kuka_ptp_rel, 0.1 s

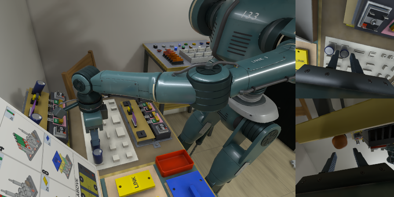R joints -43 7 -7 123 -110 -19 -68, 346 -241 61, 99 -14 -6, 14 99 0, 52. L joints 80 5 -94 47 -94 80 -137, 584 45 68, 0 0 -100, 0 -100 0, 34. Torso joints 429. Base. Camera 609 520 534, -32 -76 -56, -94 35 6

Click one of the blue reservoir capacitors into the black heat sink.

L: PTP_REL {A1 -0.14, A2 -0.06, A3 -0.06, A4 -0.15, A5 -0.04, A6 -0.15, A7 -0.06}
